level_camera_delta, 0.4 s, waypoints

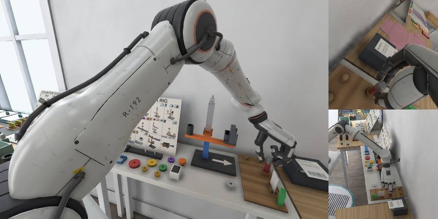R 449 391 525, 0 100 0, 94 0 -34, 28, tips 21 41 176, 34 89 178, 9 91 178, -14 57 94, -30 56 84. Camera 481, 0 31 95, 100 -1 0

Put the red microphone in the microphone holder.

R500500500500501500489t500506500i500494500m500492500r500499500l500500500
